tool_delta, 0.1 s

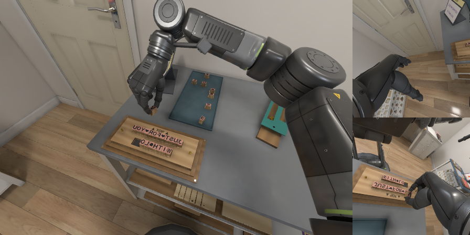R -55 284 284, 0 100 0, -59 0 -80, 7, tips 15 30 124, 16 60 125, 7 45 63, -10 43 56, -22 42 51. L -380 129 113, 0 100 0, 20 0 -98, 96, tips 15 12 123, 21 -106 124, 4 -106 125, -13 -107 122, -28 -104 102. Base. Head -12 35. Camera 405, 4 75 66, 100 -5 0

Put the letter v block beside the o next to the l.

R499550515500500477493t502514496i502487496r500500500l500500500 L500500500 B500500500 E501499
